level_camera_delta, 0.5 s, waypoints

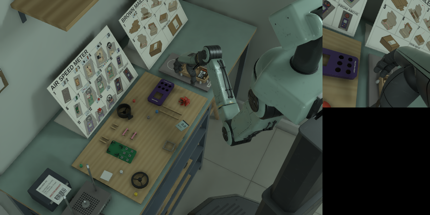R 96 1435 1223, -4 100 -4, -60 1 80, 87, tips 19 3 149, 30 109 150, 8 108 150, -13 48 80. Base. Camera 2288, -1 81 59, 100 1 0

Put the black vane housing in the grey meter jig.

R356501417502570497495t500503500i500498500m500499500r500500500 B500500500
